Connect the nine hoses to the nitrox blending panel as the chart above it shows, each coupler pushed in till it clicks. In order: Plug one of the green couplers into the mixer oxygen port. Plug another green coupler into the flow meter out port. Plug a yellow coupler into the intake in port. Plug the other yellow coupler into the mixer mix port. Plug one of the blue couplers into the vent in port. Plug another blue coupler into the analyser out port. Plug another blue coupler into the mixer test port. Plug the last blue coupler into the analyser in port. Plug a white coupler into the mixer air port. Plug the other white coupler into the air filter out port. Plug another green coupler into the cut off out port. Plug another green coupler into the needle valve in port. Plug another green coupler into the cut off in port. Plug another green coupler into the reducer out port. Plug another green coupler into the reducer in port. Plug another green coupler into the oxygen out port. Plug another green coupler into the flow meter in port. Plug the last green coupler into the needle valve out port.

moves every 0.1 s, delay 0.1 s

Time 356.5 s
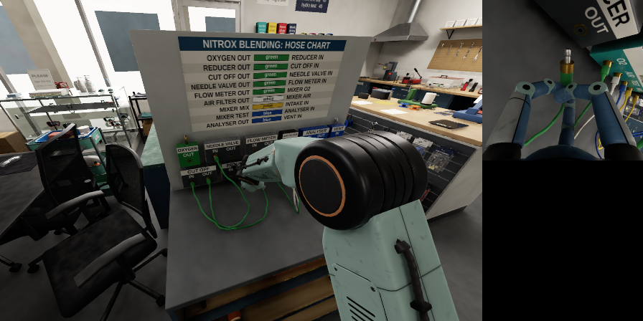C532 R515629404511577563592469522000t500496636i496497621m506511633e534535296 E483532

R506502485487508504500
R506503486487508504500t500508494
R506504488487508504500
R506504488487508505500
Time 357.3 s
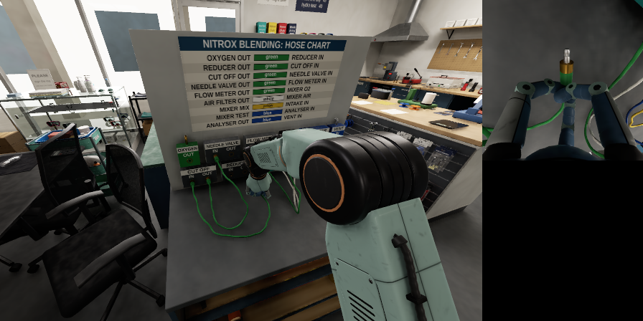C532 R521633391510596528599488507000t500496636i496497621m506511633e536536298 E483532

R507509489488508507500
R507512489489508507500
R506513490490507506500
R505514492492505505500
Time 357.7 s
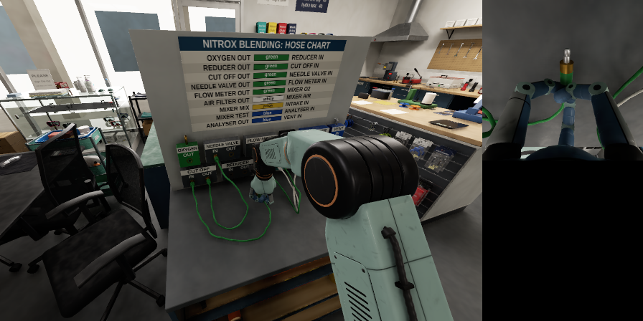C532 R523637386502599511600498497000t500496636i496497621m506511633e538539302 E483532

R503514495496503504500
R502513497
R501507499499500500500
hold
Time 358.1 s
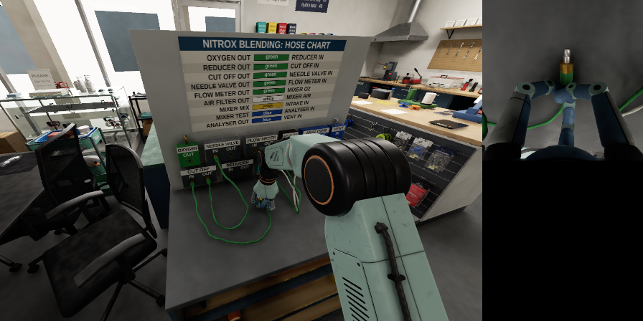C532 R524643384498600505600502493000t500496636i496497621m506511633e539541305 E483532

R500500500500500500500
R500500500
Rt500507494m500488495
Rt500500496i513508510m494491497
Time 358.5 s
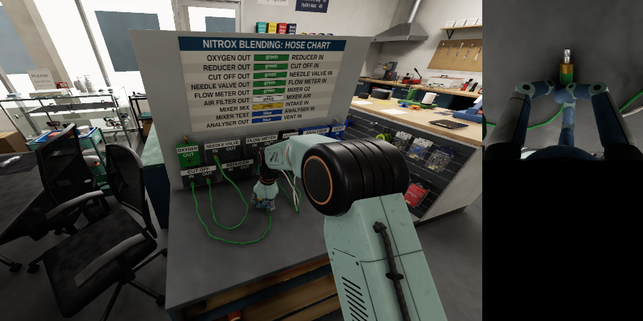C532 R524643384498600505600502493000t500496636i496497621m506511633e539541305 E483532

Rt500488497i520513511m483498499
Rt500482497i521513510m475503500
Rt500484499i520514510m478506499
Rt500489500i515509505m483504499
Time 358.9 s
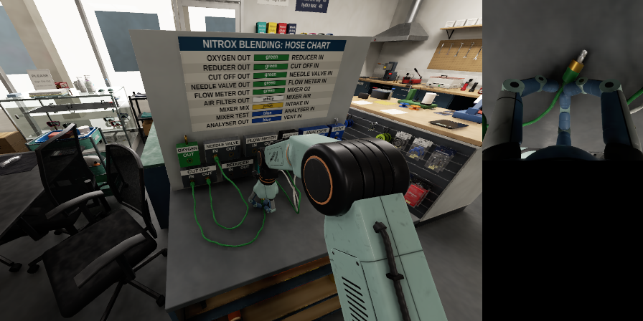C532 R524642384498600505600502493024t500479633i516509631m484512633e539541305 E483532

Rt500495499i508504502m493501499
Ri503501501m498500500
hold
Ri499500500
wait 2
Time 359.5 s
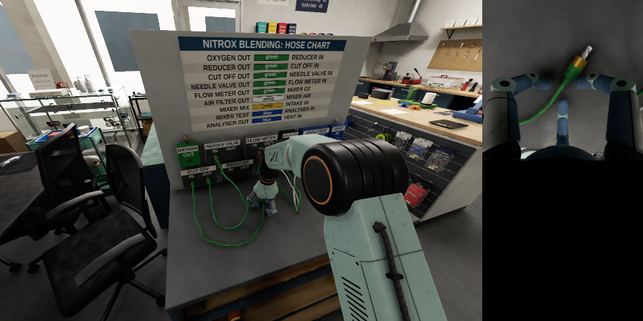C532 R524643384498600505600502493037t500474632i523513633m477513632e539541305 E483532

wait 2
R500499500
R500497500
R500494500
R500491500
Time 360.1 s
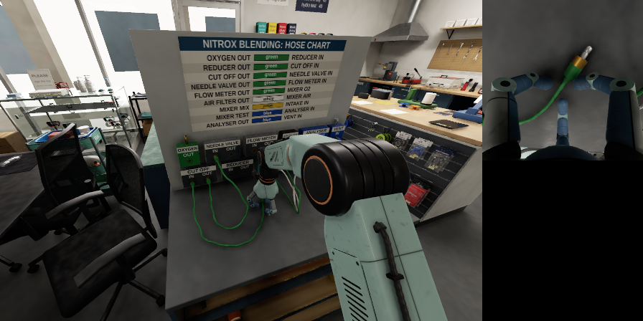C532 R524642384498600505600502493037t500474632i522513633m477513632e539541305 E483532

R500487500
R500483500
R500482499
R500487499501497499500
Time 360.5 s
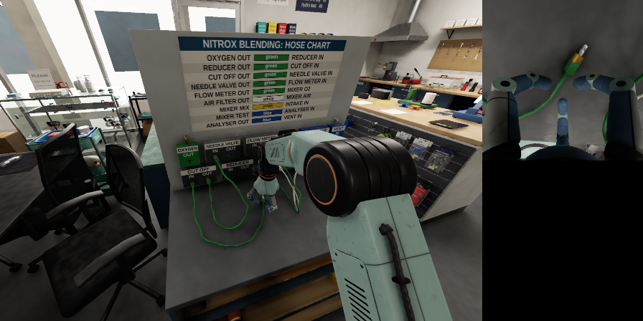C532 R524636384498600505600502493037t500474632i522513633m477513632e539539302 E483532

R500494499503494498500
R501498499504490497500
R501498499505487496500
R501498498507486496500
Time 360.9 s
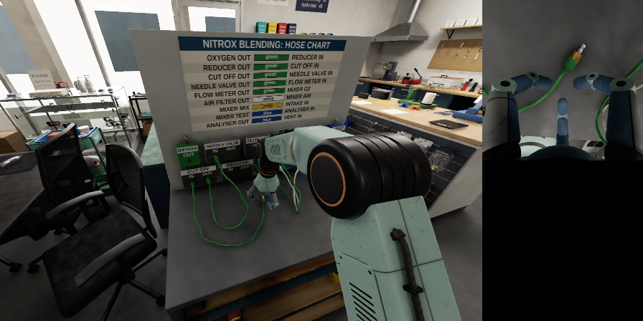C532 R525633384500600509600499502037t500474632i522513633m477513632e539537300 E483532

R501497498508485496500
R501497497508484497500
R500498498508484497500
R501498498508484498500
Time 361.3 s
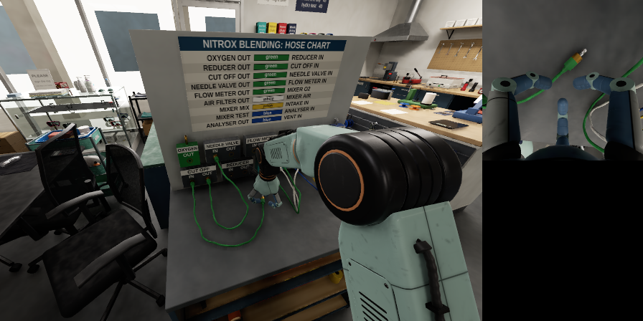C532 R525632383503598520597493524037t500474632i522513633m477513632e540533294 E483532

R501499498508484498500
R502498498508484499500
R502498498508483499500
R502499497508483500500
